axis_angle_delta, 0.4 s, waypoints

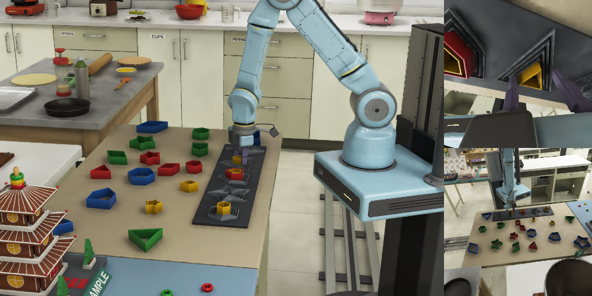R 396 -137 834, 1 0 -100, 10 -100 0, 51. Base. Camera 919 1495 1527, -25 -90 -36, -96 27 0

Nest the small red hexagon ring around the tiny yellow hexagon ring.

position: 0.3 0.1 2.3; rotation: 0.03 -0.04 1.00 0.5; gripper: 5.2
base: 0.0 0.0 0.0
